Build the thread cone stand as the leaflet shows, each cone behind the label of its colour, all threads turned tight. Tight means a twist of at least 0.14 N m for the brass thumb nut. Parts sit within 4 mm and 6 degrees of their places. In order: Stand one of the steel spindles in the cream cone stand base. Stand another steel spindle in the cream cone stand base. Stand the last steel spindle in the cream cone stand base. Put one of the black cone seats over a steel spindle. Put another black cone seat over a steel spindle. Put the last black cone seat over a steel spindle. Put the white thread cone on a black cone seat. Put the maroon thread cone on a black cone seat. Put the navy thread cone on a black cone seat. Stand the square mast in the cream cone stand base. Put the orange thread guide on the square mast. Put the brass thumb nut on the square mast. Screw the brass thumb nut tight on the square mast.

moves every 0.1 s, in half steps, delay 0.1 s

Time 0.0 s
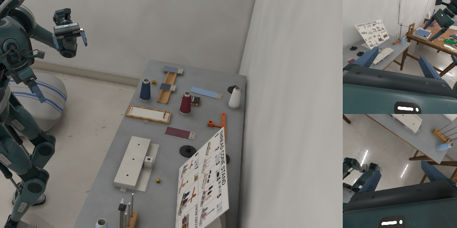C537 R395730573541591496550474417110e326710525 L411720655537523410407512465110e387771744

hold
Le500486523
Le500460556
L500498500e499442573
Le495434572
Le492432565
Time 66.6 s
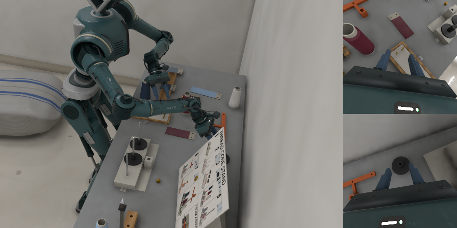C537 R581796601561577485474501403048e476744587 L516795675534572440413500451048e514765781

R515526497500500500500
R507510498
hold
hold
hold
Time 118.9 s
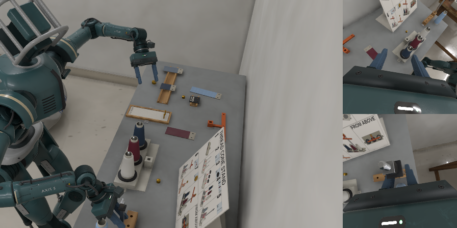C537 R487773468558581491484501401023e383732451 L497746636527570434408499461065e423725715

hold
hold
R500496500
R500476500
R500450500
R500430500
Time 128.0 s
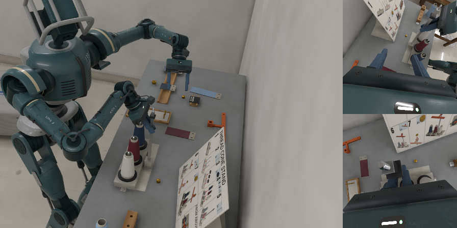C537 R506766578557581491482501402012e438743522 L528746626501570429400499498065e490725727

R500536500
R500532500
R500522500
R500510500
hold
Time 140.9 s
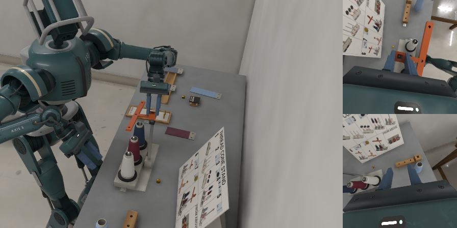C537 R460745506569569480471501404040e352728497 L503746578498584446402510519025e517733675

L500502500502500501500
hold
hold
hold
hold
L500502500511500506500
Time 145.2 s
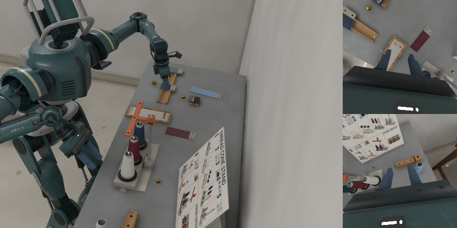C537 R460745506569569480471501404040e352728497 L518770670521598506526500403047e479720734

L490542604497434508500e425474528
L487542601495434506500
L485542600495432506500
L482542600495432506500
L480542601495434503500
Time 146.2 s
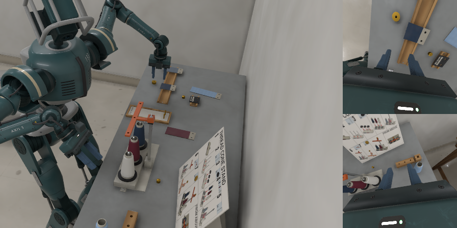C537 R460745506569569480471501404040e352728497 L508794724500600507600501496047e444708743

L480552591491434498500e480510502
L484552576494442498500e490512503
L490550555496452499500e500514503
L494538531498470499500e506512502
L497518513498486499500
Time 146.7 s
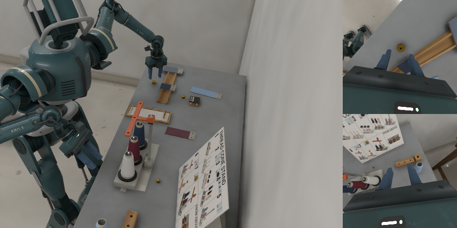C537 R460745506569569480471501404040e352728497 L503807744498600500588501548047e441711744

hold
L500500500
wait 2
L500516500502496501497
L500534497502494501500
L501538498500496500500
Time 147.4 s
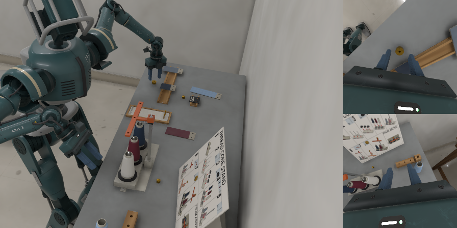C537 R460745506569569480471501404040e352728497 L503810745499600500586501551044e442712744

L500530500
L500518500
L500508500
hold
hold
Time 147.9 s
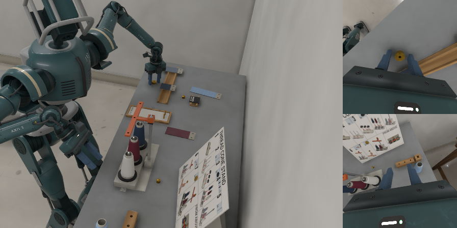C537 R460745506569569480471501404040e352728497 L503817744499600500585501553044e446714744

hold
hold
hold
L498500499
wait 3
L499500502500500500460
L499500502500500500460
L500500500500500500460
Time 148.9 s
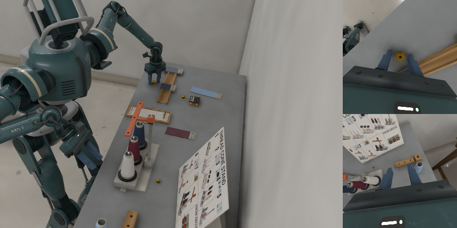C537 R460745506569569480471501404040e352728497 L503817744499600500585501553039e446714744

L500500500500500500465
hold
hold
L502486494
L505462487500504500500e484494500
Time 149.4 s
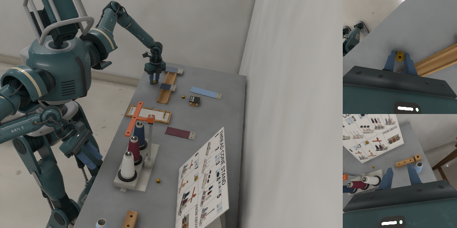C537 R460745506569569480471501404040e352728497 L503816744499600500585501553024e446714744

L516444467500508500500e486488499
L528440438500512500500e501490498
L537444417500516500500e517494498
L541450408500518500500e530500498
L542456404500516500500e544508496
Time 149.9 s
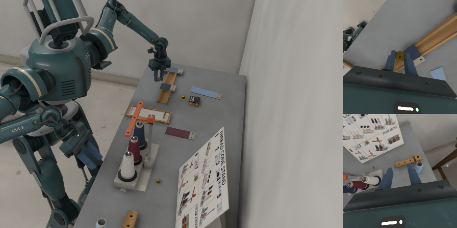C537 R460745506569569480471501404040e352727497 L510802730499600501590500544024e445711744

L542458404500516500500e549512495
L542458404500516500500e557514492
L542460404500516500500e561520490
L539462404500516500500e564524486
L541458402498518499500e568524482
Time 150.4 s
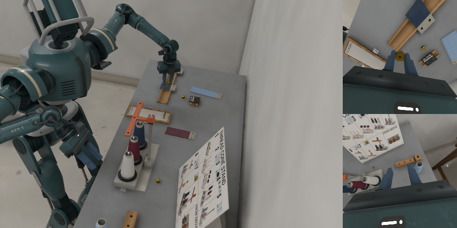C537 R460745506569569480471501404040e353728497 L521791704499600502596500530024e459715742

L535458403498518499500e574528474
L529458401500516500500
L523458399500516500500
L518458400500518500500
L513456399500518500500
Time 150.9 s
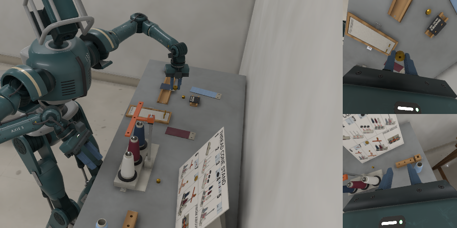C537 R460745506569569480471501404040e352727497 L530779677500600502599499514024e479721735

L507456397500518500500
L500458396498518499500
L493458398498518499500
L488456399499518502500
L482456400499518502500
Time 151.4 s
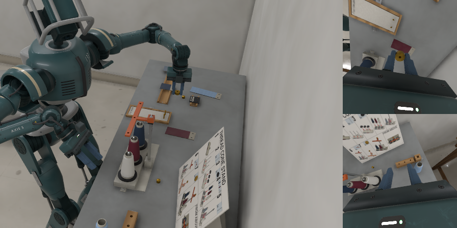C537 R460745506569569480471501404040e352727497 L530767650501600502600499497024e498726718

L475458399500516500500
L468458401500516500500e547480417
L464458400500518500500e536456419
L460458405500518500500e528440423
L457458406499516502500e519432424
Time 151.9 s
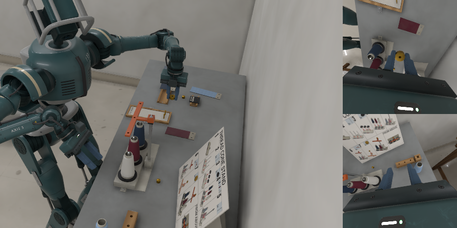C537 R460744506569569480471501404040e352727497 L523756623501600502598499481024e512722696

L455460404499516502500e510426419
L454460403499516502500e504428414
L454460406500516500500e496438414
L453464405498518499500e491450407
L454470403498518499500e484454406
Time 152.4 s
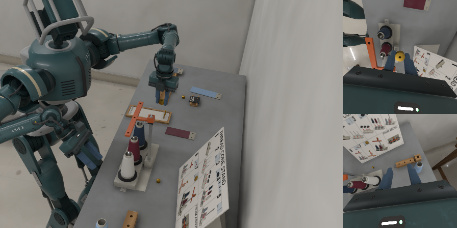C537 R460745506569569480471501404040e352727497 L511745597501600502594500466024e515703672

L458482414499518502500e480460418
L468500434499514502500
L481510460500510500500
L494506482
L498502496
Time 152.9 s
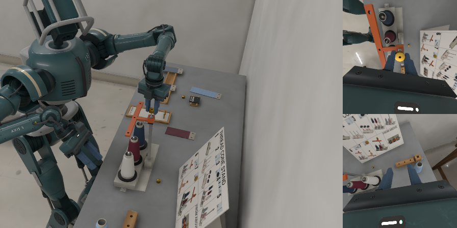C537 R460745506569569480471501404040e352728497 L503743579501600502589500454024e511696653

hold
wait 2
L500502503498500499500
L501504506497500498500
L499506504
L502508501
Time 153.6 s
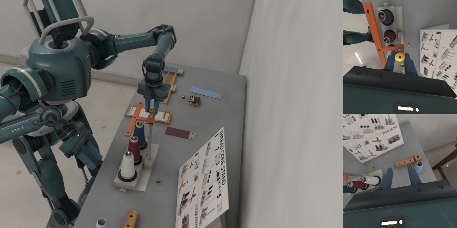C537 R460745506569569480471501404040e352728497 L503744580502600501589499454024e511696653

L501512498
L500512500
L500512500
L500510500
L500506500
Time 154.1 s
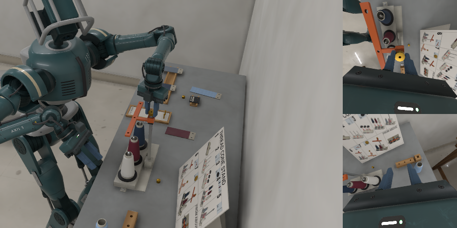C537 R460745506569569480471501404040e352728497 L503747580502600500589498454024e512697654

hold
hold
L500502500501546498500
L500502500501592498500
L500502500503610500500
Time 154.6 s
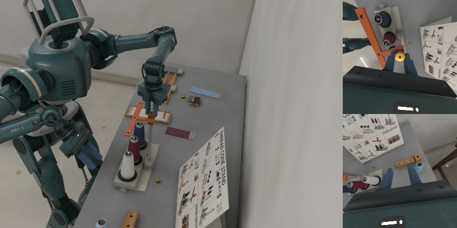C537 R460745506569569480471501404040e352728497 L503747580503600501576499435024e512698653

L500502500503612500500
L500502500501614498500
L500502500501612498500
L500502500503612500500
L500502500503610500500
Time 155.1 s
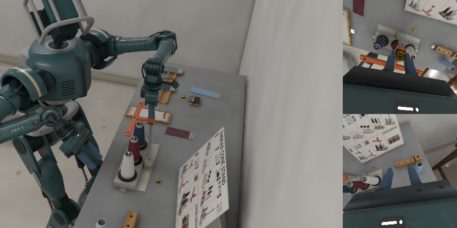C537 R460745506569569480471501404040e352728497 L503747580503600501483501401024e513703653

L500502500501610498500e503510500
L500502500501610498500
L500502500503612500500
L500502500503612500500
L500502500503612500500
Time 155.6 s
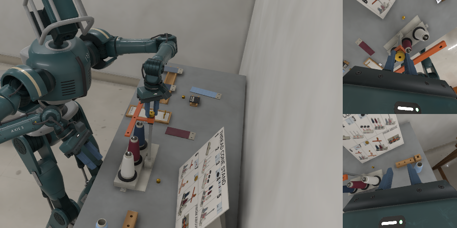C537 R460745506569569480471501404040e352727497 L503747580503600501406503465024e514706652

L500502500503610500500
L500502500502612501500e501508498
L500502500502612501500e498486503
L500502500503612500500
L500502500501610498500
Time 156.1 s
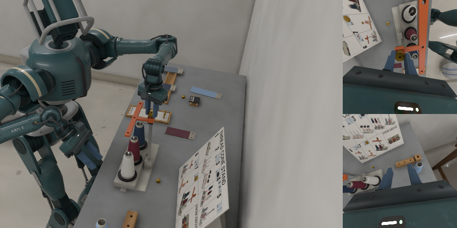C537 R460745506569569480471501404040e352728497 L503747580503600501422501563023e514707652

L500502500503612500500
L500502500503612500500e501506498
L500502500503610500500e499492502
L500502500503610500500e498486503
L500500500503612500500
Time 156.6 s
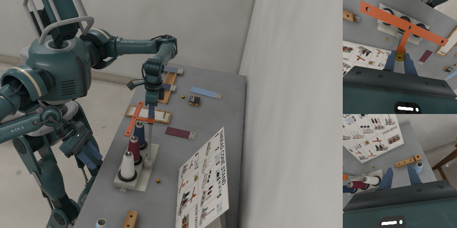C537 R460745506569569480471501404040e352727497 L503747580503600501515499599023e514707652

L500500500503612500500
L500500500503610500500
L500500500503610500500
L500500500503612500500e502508501
L500500500501604498500
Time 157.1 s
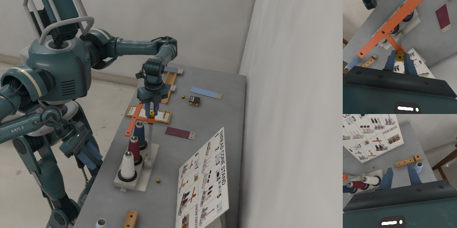C537 R460745506569569480471501404040e352728497 L503747580503600501593497537023e514709651

L500500500500564500500
L500500500500522500500
L500500500500504500500
hold
hold
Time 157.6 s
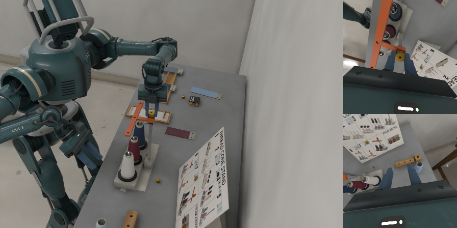C537 R460745506569569480471501404040e352728497 L503747580503600501600497499023e515710651

L500500500500500500514
hold
hold
hold
L500500500500492500500
L500500500500456500500
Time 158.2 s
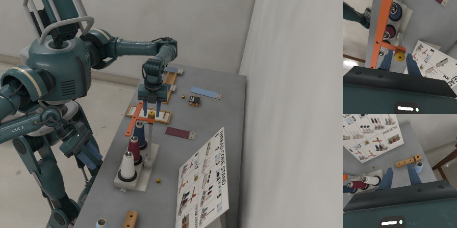C537 R460745506569569480471501404040e352728497 L503747580503600501600497499037e515710651

L500500500499416502500
L500500500497398500500
L500500500497394500500e498484506
L500500500497396500500
L500500500497396500500
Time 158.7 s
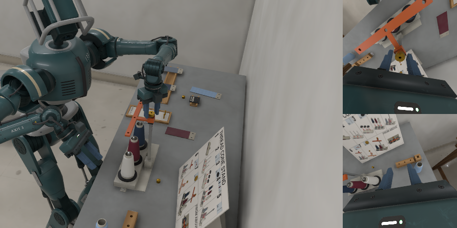C537 R460745506569569480471501404040e352728497 L503747580503600501576497565037e514708652

L500500500499394502500
L500500500499394502500
L500500500497394500500
L500500500497394500500
L500500500499394502500
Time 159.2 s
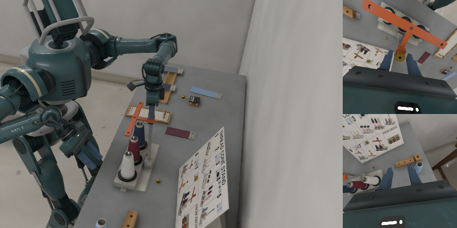C537 R460745506569569480471501404040e352728497 L503747580503600501488500599037e514705652

L500500500499394502500e496482502
L500500500497394500500
L500500500497394500500
L500500500499394502500
L500500497497394500500
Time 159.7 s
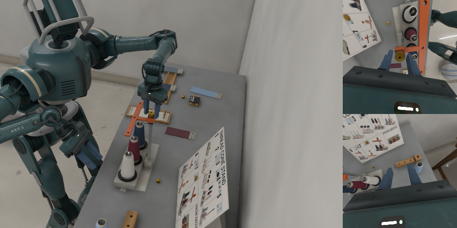C537 R460745506569569480471501404040e352727497 L503748580502600501410502544037e513702653

L498500499498394499500
L499500502499396502500e493480502
L500500500497394500500
L501500498497394500500
L500500500499394502500
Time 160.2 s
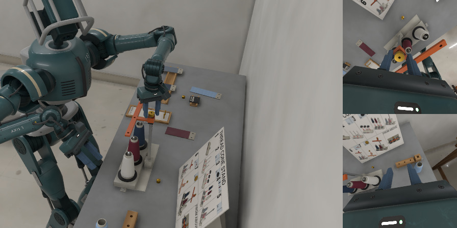C537 R460745506569569480471501404040e352728497 L503748580503600501414503449037e512697654

L500500500499394502500
L500500500497396500500
L500498500497394500500
L500500500499394502500
L500500500499400502500e488476499
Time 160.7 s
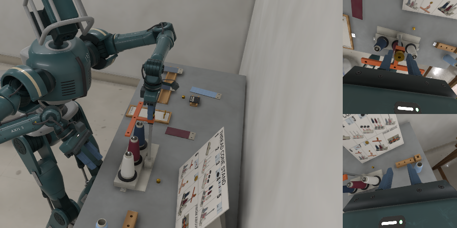C537 R460745506569569480471501404040e352728497 L503747580502600500495501400037e510693654

L500500500500438500500
L500498500500478500500
hold
hold
L500502500500500500463
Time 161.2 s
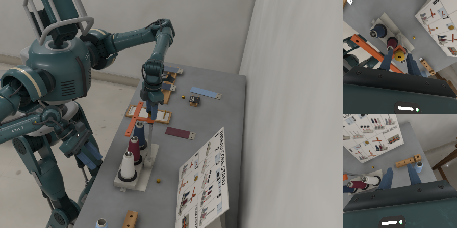C537 R460745506569569480471501404040e353728497 L503747580502600501542500409037e509690654

L500502500500508500500
L500502500501544498500
L500500500501582498500
L500500500503602500500
L500500500503606500500
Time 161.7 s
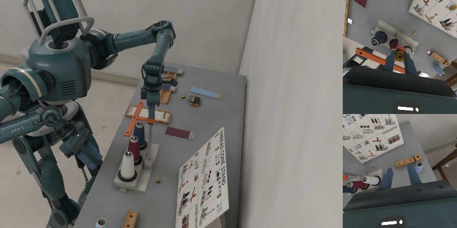C537 R460745506569569480471501404040e353728497 L503748580503600501512501401025e509692654

L500500500501604498500
L499500502501604498500
L499500502503606500500e506512499
L500500500503606500500
L500500500503606500500
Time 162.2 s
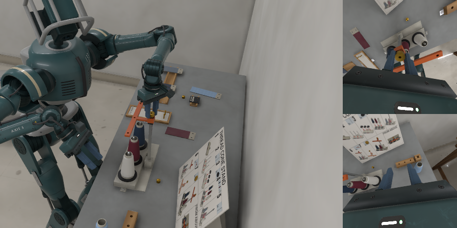C537 R460744506569569480471501404040e352728497 L503748580503600501417503444025e512697653

L502500501503604500500
L502500501503604500500
L500500500503604500500
L500500500501606498500e503510500
L500500500501606498500
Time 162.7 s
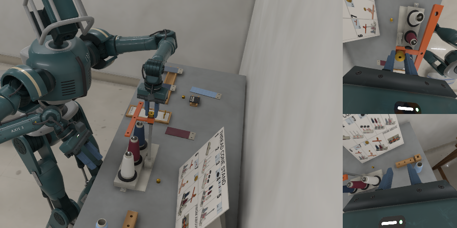C537 R460745506569569480471501404040e352727497 L503748580503600501407502536025e513702653

L500500500503606500500
L500500500503606500500
L500500500500606500500
L500500500502604501500
L500500500503606500500e501506498
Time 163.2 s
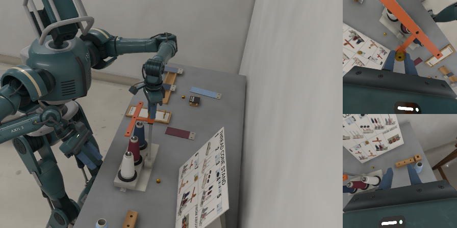C537 R460745506569569480471501404040e352727497 L503748580502600501479500598025e514705652

L498500499501606498500
L498500499501604498500
L500500500503604500500
L500500500503606500500
L499500502503606500500
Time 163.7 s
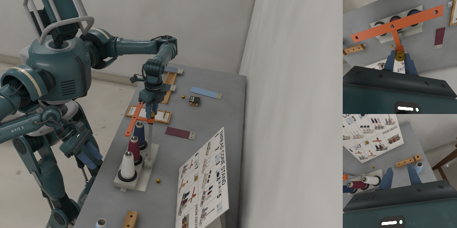C537 R460745506569569480471501404040e352727497 L503748580503600501570497572025e514708651

L499500502503604500500
L500500500502598501500e500504500
L500500500500560500500
L500500500500522500500
hold
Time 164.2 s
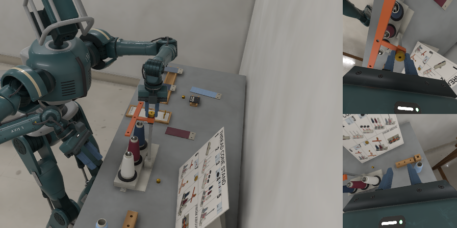C537 R460745506569569480471501404040e353728497 L503748580503600501600497504025e514709651

hold
L500500500500500500512
hold
hold
hold
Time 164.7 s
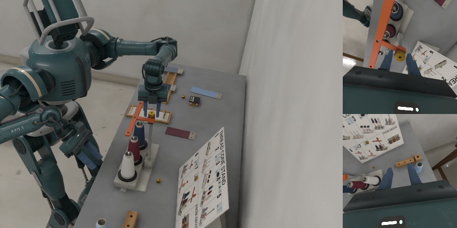C537 R460745506569569480471501404040e353728497 L503748580503600501600497503037e514710651

L500500500500492500500
L500500500500456500500
L500500500497416500500
L500500500497394500500
L500500500499390502500
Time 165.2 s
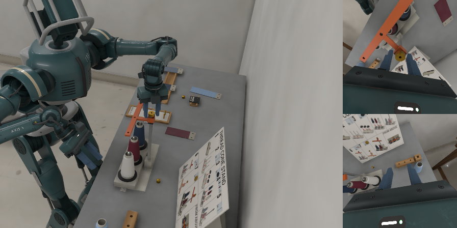C537 R460745506569569480471501404040e353728497 L503748580503600501590497544037e514709651

L500500500499390502500
L500500500497392500500
L500500500497394500500e498484506
L500500500497392500500
L500500500497392500500
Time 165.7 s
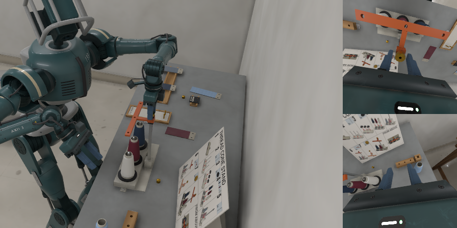C537 R460744506569569480471501404040e353728497 L503748580503600501510499599037e514706652

L500500500499392502500
L500498500499392502500
L498500499497392500500
L498500499497390500500
L500500500497390500500e495480503
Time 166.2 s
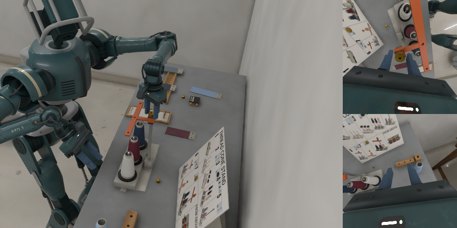C537 R460745506569569480471501404040e352728497 L503748580503600501421502561037e513703653

L500500500499392502500
L500500500497392500500
L500500500497392500500
L500500500497392500500
L500500500499392502500
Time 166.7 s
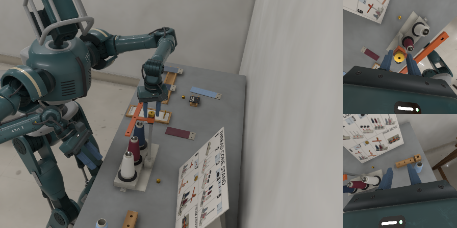C537 R460745506569569480471501404040e353728497 L503748580503600501406503465037e512699653

L500500500499392502500
L500500500497392500500e492476501
L500498500497390500500
L500498500499392502500
L500500500499392502500
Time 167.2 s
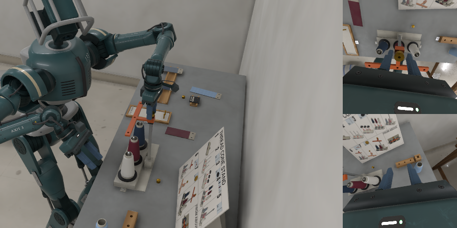C537 R460744506569569480471501404040e353728497 L503748580502600501480501402037e511694654

L500500500497392500500
L498500499497398500500
L500500500500436500500
hold
hold
